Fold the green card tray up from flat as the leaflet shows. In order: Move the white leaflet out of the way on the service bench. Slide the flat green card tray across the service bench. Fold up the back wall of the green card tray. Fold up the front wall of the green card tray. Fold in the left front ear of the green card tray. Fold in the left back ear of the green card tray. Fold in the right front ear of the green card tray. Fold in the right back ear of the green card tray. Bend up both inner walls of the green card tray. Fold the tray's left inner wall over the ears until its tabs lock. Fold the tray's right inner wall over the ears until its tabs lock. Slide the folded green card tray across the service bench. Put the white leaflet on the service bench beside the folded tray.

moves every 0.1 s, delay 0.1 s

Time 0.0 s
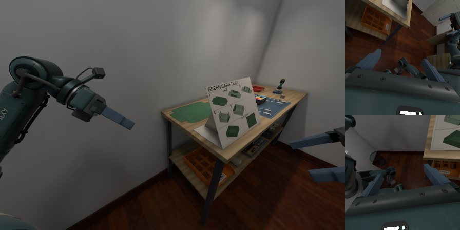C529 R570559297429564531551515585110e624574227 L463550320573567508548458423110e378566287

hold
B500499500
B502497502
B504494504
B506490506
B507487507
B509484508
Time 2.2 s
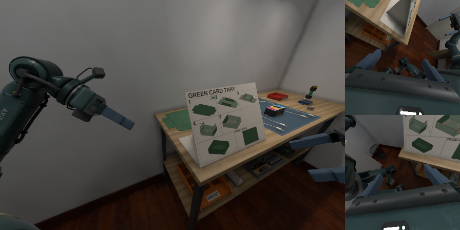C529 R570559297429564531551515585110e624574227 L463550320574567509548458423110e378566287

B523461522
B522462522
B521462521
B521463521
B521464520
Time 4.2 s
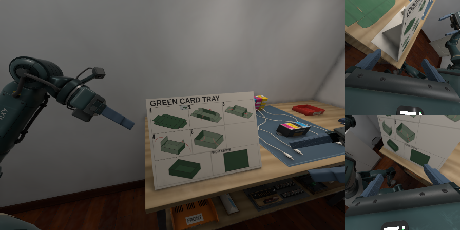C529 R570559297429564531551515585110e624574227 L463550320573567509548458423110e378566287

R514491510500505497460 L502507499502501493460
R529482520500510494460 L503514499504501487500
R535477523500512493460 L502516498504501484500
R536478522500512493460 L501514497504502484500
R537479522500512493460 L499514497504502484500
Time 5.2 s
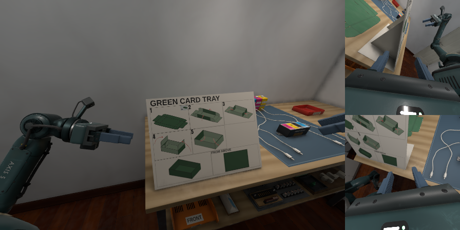C529 R596550315456575548576503565045e626562236 L464561318596527511524451416070e385598265

R504513505501504497463 L512505500502501492500
R501504502500501499500
R500500500
R500500500
L503501501
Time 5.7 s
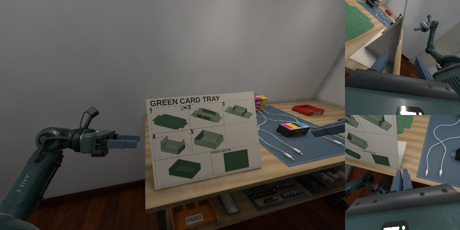C529 R599556318462577551580500560001e626563234 L468563318598515511517451414070e391605261

L516505504
L529508508
L534509509e513505516
L532509508500499500500e515506515
L527507506
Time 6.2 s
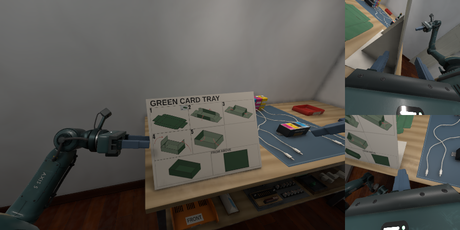C529 R599556318462577551580500560000e626563234 L478566321598515511517451414070e394606266

L520505505
L511503503
hold
hold
L500501500500500500460
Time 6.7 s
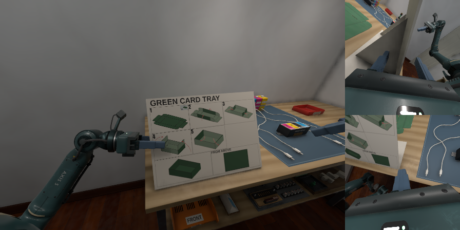C529 R599556318461577551580500560000e626563234 L487568323598515512518451414070e398607270

L500501500500500500460
L500500500500500500460
L500500500500500500460
L500500500500500500460
L500500500500500500462
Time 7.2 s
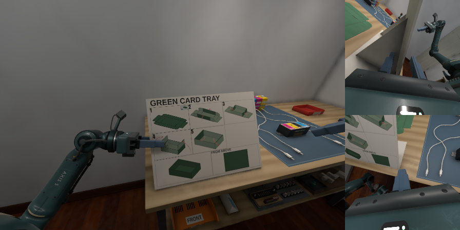C529 R599556318461577551580500560000e626563234 L487569323598515512518451414038e398607270

hold
hold
hold
hold
hold
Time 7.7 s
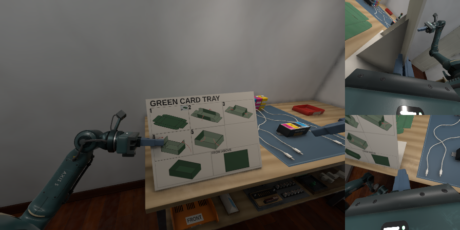C529 R599556318461577551580500560000e626563234 L487569323598515512518451415003e398607270

hold
L500495500
L498489500
L489476498
R497500502 L479466495
R485500515499501500500 L469466493
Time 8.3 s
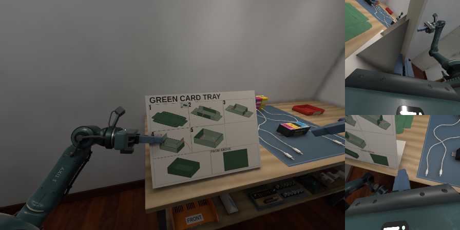C529 R599556318461577551580500560000e626563234 L485564323598517511518451415003e396605273

R471500529499501499500 L463474492
R464499536499501499500 L459483492e490499484
R463499536499501499500 L457489491e494503481
R464500535499501499500 L455494490
R464500536499501499500 L454497491
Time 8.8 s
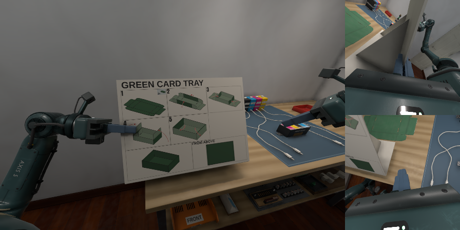C529 R583556334463578550581500559000e618563256 L463552318598517511518451415003e388600267

R464499536499502499500 L455498491
R464499536499502499500 L455499491
R464500535499501499500e471493536 L454499490
R464501535499501499500e469493534 L454499490
R465506535499501499500 L455499491
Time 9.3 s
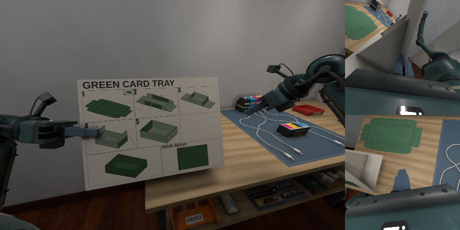C529 R564556353466580549582500557000e604560276 L439552312598517511518451415003e385601259

R466512534499502499500 L455499491501500497500
R469521531499502499500 L454499491e492495489
R471529529499501499500 L457500492e485488481
R473533528499501499500 L473500495e488489484
R473533528499501499500
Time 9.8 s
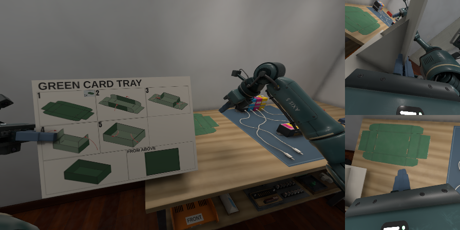C529 R547566370469582547583500555000e589559286 L416551308598516511518451414003e380596253

R474534528499501499500 L499500500
R473534527499501499500
R473534527499502499500
R474533527
R478527522499501500500
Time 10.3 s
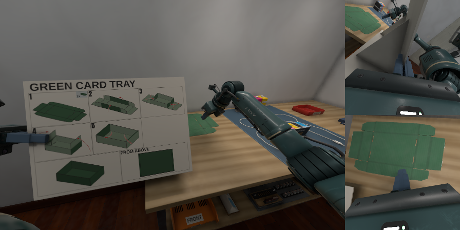C529 R534583383471584546584500554000e575560292 L415551308598516511518451414003e380596253

R484520517
R492511509 L500499500501500497500
R498504503
hold
hold
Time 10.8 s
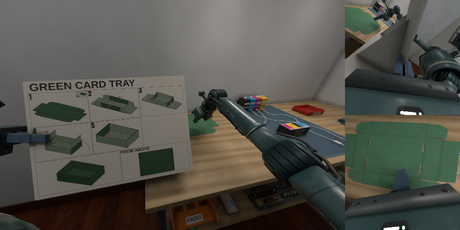C529 R526592390472585545585500553000e564559295 L415551308598515512517452414003e380596252

R499518503
R499534505
R499533503
R501519500
R502508496
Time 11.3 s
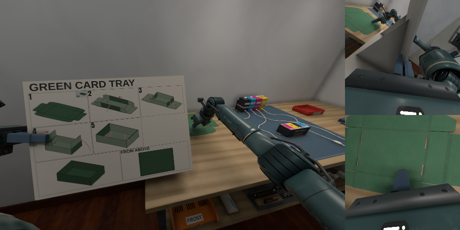C529 R526602391472585545585500553000e562562295 L415551308598515511517451414003e380596252

R505506491
R509506483
R512507476
R513507474498500499500e527521486
R513507473
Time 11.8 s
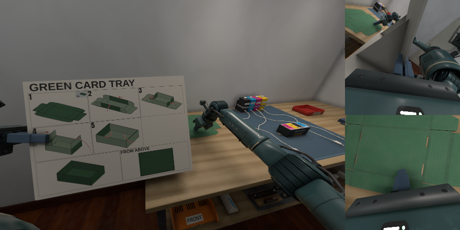C529 R528602386471584547585500553000e571569292 L415552308598515512517452414003e380596253

R512507473
R513507473
R513507473
R513507473
R513507473
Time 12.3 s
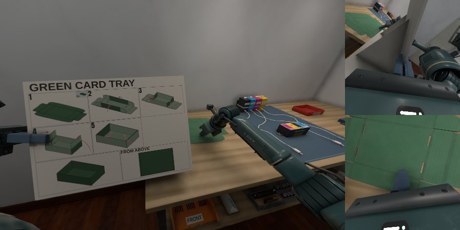C529 R534602373471584547585500553000e584576284 L415552308598515512517452414003e380596253

R512507473
R512507474
R512508474
R512508473
R512508473498500499500
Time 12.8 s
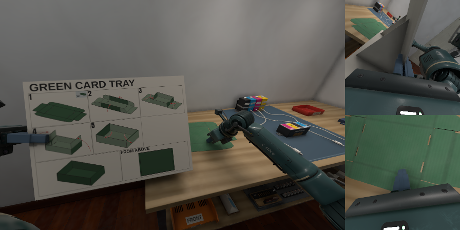C529 R540602360471584546585500553000e594580275 L415552308598515512517452414003e380596253

R512508473
R512508474
R512508474
R512508474
R512508473
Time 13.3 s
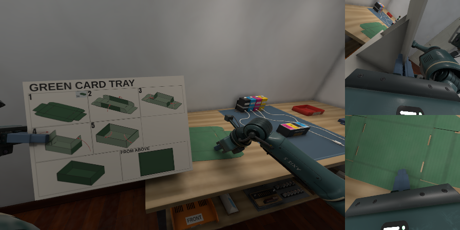C529 R546602347471584547585499553000e604582265 L415552308598515512517452414003e380596253

R511508473
R512508473
R512509473
R512509473
R511509474
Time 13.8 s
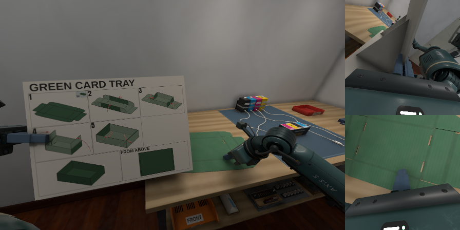C529 R551602334471583547585499553000e612582254 L415552308598515512517452414003e380596253

R507509483
R504509492
hold
hold
R502501497 L504499521
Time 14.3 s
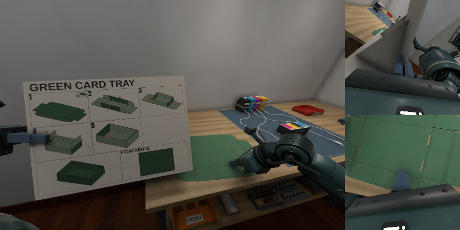C529 R554602327471583547585499553000e616581248 L415552308598515512517452414003e380596253

R502491497 L507499542
R501474499 L507499551500500499500
R499459499 L506499550
R499456498 L507500551
R500461499 L507500551
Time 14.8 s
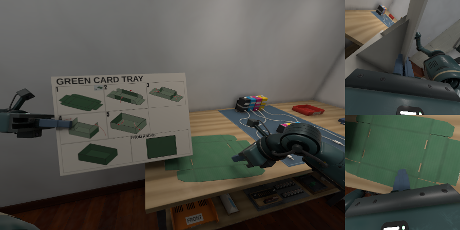C529 R554592327472585545585500553000e615577252 L418551327598515510516451414003e376588263

R500476500 L507500550
R500491500 L507499550
L507500551500500498500
L508500551
L514500549501500498500
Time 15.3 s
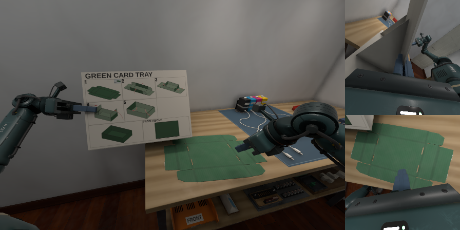C529 R554581326472585545585500553000e615572256 L422552353598515510516451414003e378576281

L521499546
L529500541501501498500
L535501537
L540501532
L544501527500501498500
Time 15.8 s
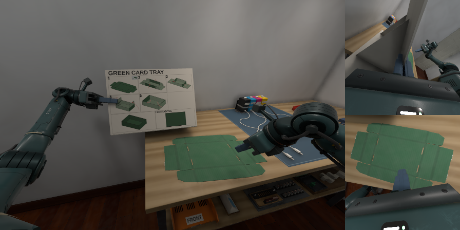C529 R554582326472585545585500553000e615572256 L434553376598515509515451414003e394570302

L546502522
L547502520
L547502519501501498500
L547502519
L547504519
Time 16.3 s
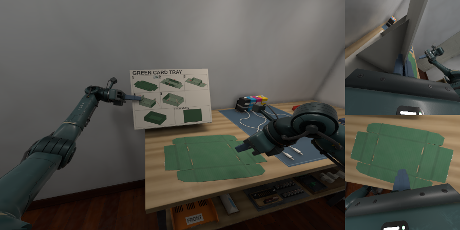C529 R554582326472585545585500553000e615573256 L458555389599515508514451414003e409567312

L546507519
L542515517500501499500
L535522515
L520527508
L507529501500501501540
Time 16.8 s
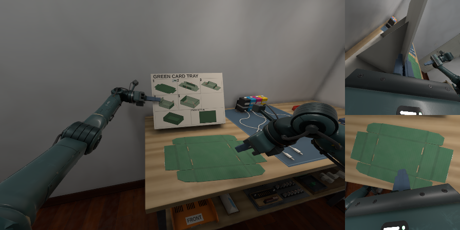C529 R554582326472585545585500553000e615573256 L481561398599514507513451414003e427559319

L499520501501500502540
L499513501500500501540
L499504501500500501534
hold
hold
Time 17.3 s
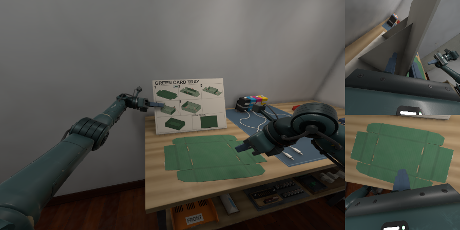C529 R554582326472585545585500553000e615573256 L483569399599515506512451414039e432556320

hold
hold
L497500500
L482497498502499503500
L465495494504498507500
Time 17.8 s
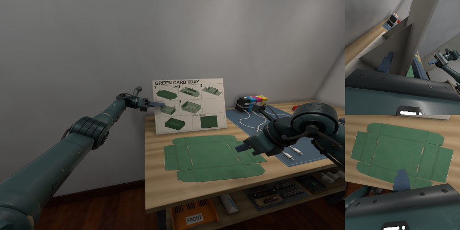C529 R554582326472585545585500553000e615573256 L482569399599516506513451414050e429558320

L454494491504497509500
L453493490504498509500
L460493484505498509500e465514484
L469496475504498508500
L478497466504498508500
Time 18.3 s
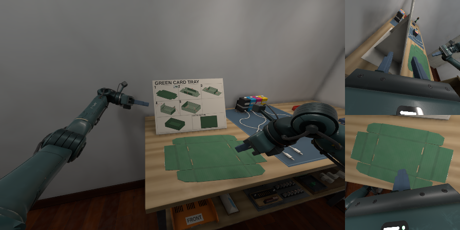C529 R554582326472585545585500553000e615573256 L461566394595530512523461411050e412565314

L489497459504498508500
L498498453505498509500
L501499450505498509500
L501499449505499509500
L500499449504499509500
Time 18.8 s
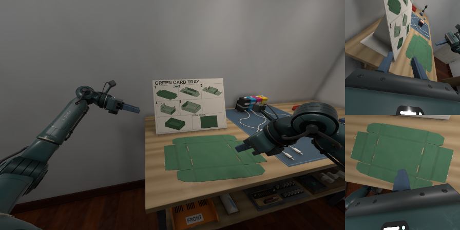C529 R554581327472585545585500553000e615573256 L455565372588543520534473410050e390575296

L500499449504498509500
L500499450505498509500e469485462
L500499450505498509500e472480462
L501499451504499509500e476477464
L502499451504499509500e484489469
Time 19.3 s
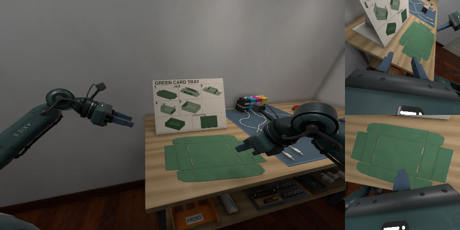C529 R554581326472585545585500553000e615573256 L454565345578556528542487410050e372569276

L501499451504499509500e494509476
L499500455504498508500e501520483
L498499473503499505500
hold
hold
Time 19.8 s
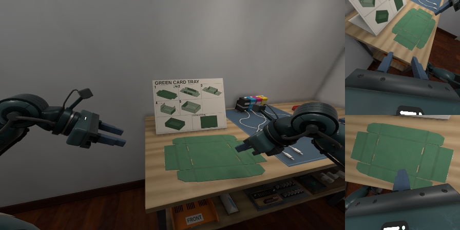C529 R554581327472585545585500553000e615572256 L454564323568564535545500411050e368571264

L500500501
R500499500 L500499500
R500494500e499497500 L500494500e500494500
R500486500e499488500 L500486500e500486500
R500479500e499481501 L500479500e500478501
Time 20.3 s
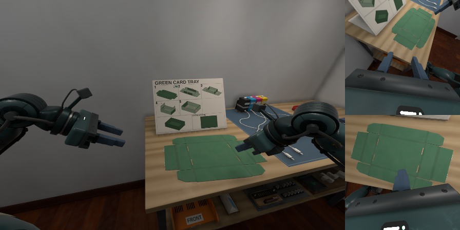C529 R554581326472585545585500553000e615573256 L454564323568564535545500411050e368571264

R500475500e499478502 L500475500e499475502
R500476500e500478501 L500476500e499476501
R500478500e500479500 L500478500e500478500
R500483500e500481498 L500483500e501483499
R500491500e501487497 L500491500e502491498
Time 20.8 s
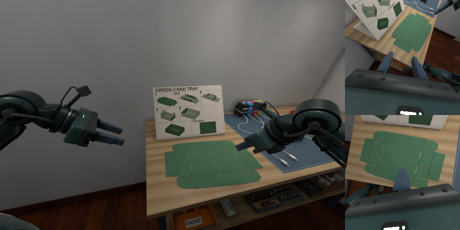C529 R554580327472585545585500553000e614572257 L454563323569564535545500411050e368569265

Le501498498
hold
hold
hold
hold
B500498502
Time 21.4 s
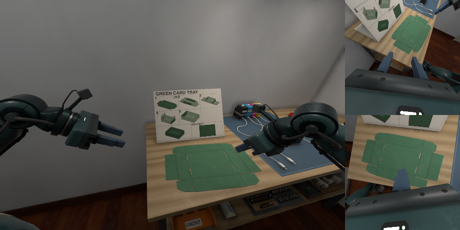C529 R554582327472585545585500553000e615573256 L454564323569564535545500411050e369571264

B500494505
B500489510
B499484514
B499480519
B499475523
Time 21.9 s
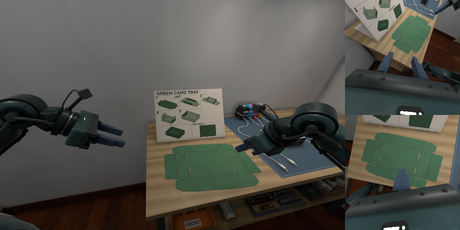C529 R554582326472585545585500553000e615573256 L454564323569564535545500411050e369571264

B499471526
B499468529
B499466531
B499464533
B499463534
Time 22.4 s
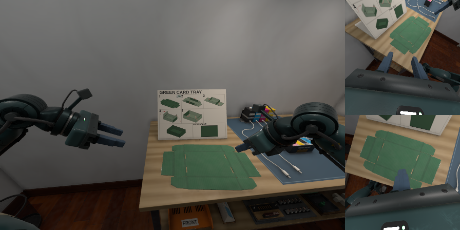C529 R554581327472585545585500553000e615573256 L454564323569564535545500411050e369571264

B499462534
B499462534
B499464533
B499466532
B499468529
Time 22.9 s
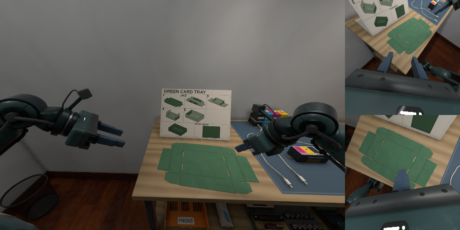C529 R554582327472585545585500553000e614573256 L454564323569564535545500411050e368571264

B499471527
B499475523
B499479519
B500484515
B500488511
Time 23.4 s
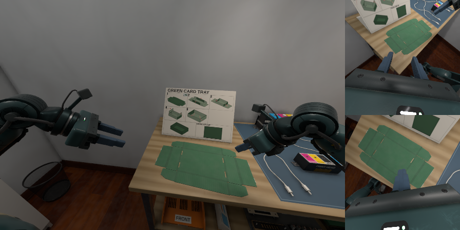C529 R554582327472585545585500553000e614573256 L454564323569564535545500411050e369571264

L499500501 B500494506
hold
hold
hold
hold
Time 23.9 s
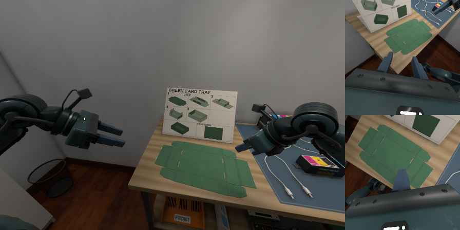C529 R554581327472585545585500553000e615573256 L454564323569564535545500411050e369571264

R499501503500499500540 L505502502500501500510
R497503507500498501540 L509503505500502500500
R497504509501497501540 L510504507500503501500
R497504509501497501540 L510504506500503500500
R497503508500497501540 L510504506501503500500e495471502
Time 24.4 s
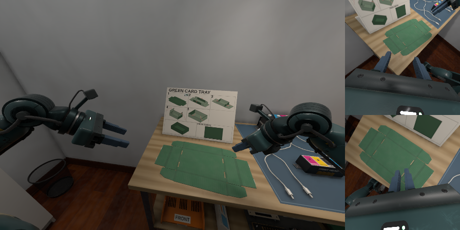C529 R553583329470584544583500555016e614574257 L457565324569565533542500409060e367566266

R496503508500497501535 L511504507501503500500e495467502
R497503508501497501500 L510504507500503500500e499474506
R496506513501495502500 L516508505500504500500e507507518
R492510521501492502500 L529515501500507501500e518538534
R489511527501490503500 L542521497500510501500e529548543
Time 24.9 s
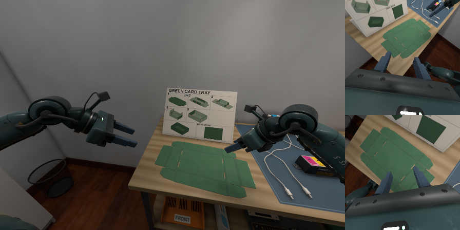C529 R551585334465583543579502561060e612576260 L463569328571565529537501407060e367557270

R489512530502489504500 L546523492501511501500e534542539
R489512530502488504500 L546523489501511501500e534534533
R489513530502488504500 L545524489501511502500
R489513530502488504500 L543524492501512502500
R490514530503487504500 L543523496501512501500
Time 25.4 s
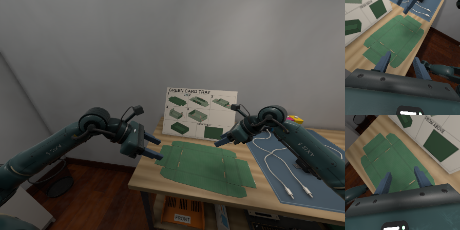C529 R545591349451580536565505576060e603578269 L487580323574566515518503402060e384577289

R490513529503487504500 L542522499500512501500
R491513529502488504500 L542523499500512501500
R491514527502488504500 L542524499501512501500
R489518523502488504500 L541525499501512501500
R488522516502488503500 L537528498501512501500
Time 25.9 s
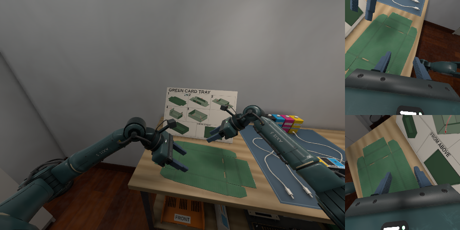C529 R540599365438574526545506589060e590576280 L510592322574568499495504400060e405587300

R487524507502490503500 L528534494501511501500
R488523499502492503500 L519536490501510501500
R490520496502494502500 L510531490501508501500
R492514496501495501500 L504522493500505501500
L501511496
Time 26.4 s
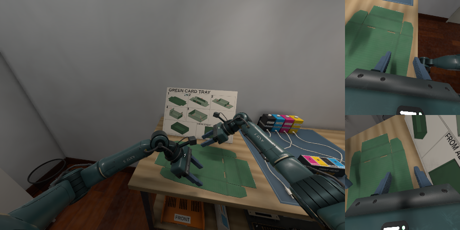C529 R534610368430570517529505596060e581577285 L523609318571569486475505403060e417594302

R499502499
hold
hold
hold
R501503500 L501501500
R502506499 L502503500
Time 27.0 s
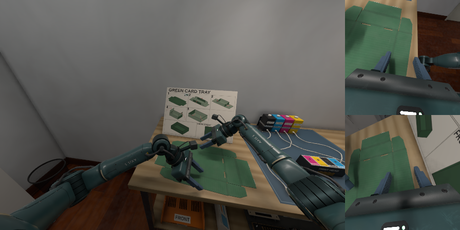C529 R533612367430569515526505596060e580578285 L523612317570570484473505404060e417595301

R503508499 L502505499
R503508499 L501506499
R502511500 L501510500
R500513500 L501513500
R499509500 L500510500
